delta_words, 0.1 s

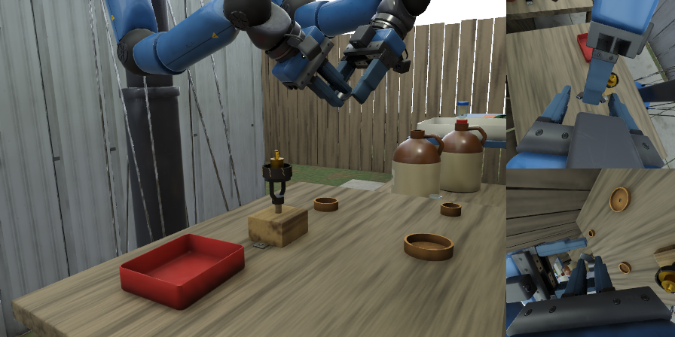R 152 24 743, 70 64 31, -59 77 -26, 18. L 164 21 747, -59 76 -26, -44 -3 90, 72. Base. Camera 303, -1 20 98, 100 4 0

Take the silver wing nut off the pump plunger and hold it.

R right 0 close 7 L left 1 down 1 tipaway 0 close 29 B500500500
